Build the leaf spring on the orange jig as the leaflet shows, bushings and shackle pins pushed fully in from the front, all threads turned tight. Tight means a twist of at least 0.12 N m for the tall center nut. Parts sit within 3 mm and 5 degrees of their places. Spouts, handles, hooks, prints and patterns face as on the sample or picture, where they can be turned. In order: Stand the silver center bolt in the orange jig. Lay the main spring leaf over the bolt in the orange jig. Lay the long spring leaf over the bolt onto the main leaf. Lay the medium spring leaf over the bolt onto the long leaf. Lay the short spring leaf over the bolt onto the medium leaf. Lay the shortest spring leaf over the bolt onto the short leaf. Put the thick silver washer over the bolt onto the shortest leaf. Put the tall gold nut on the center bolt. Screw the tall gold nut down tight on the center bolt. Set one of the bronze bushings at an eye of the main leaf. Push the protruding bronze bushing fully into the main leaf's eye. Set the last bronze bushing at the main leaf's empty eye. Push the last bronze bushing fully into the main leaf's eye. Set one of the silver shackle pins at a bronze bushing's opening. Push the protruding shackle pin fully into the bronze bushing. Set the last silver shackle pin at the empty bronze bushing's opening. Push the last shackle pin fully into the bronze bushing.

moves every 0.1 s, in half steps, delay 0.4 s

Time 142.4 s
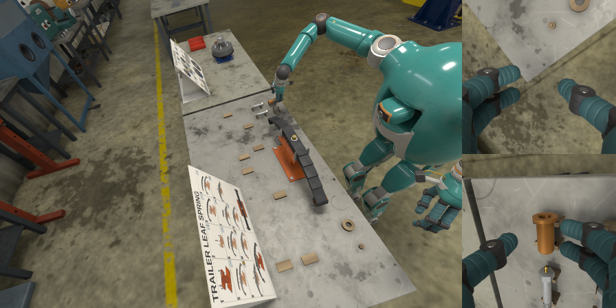C551 R535697516488589543524545414039t500471646i512528647m488527647e593615537 L603651306475595481543528586035t500527646i512475647m488475647e684601284

R500506500
R499516498
R498526501
R496532506
R497534511
R497530511
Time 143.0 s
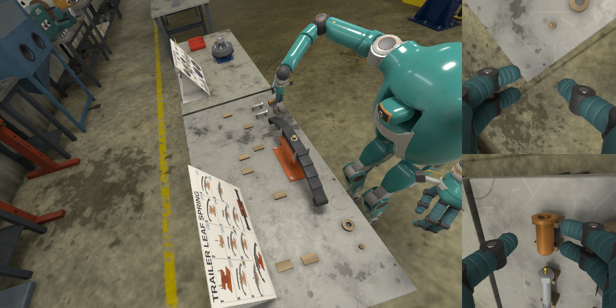C551 R535698516488589543524545414039t500471646i512528647m488527647e593615537 L603651306475595481543528586035t500527646i512475647m488475647e684601284

R497522511
R498510505
hold
Rt500503500i500497500m500497500
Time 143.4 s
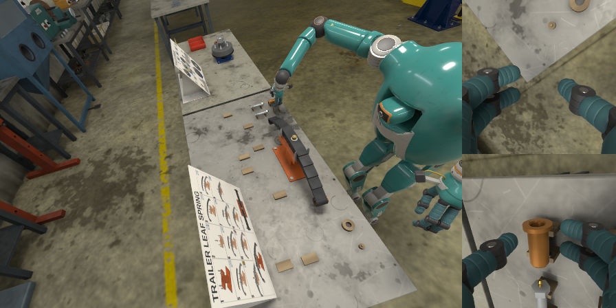C551 R534705518488589543524545414039t500471646i512528647m488527647e591617536 L603651307475595481543528586035t500527646i512475647m488475647e684601284

Rt500505500i500495500m500495500
Rt500505500i500495500m500495500
Rt500505500i500495500m500495500
Rt500505500i500495500m500495500
Rt500505500i500498500m500495500
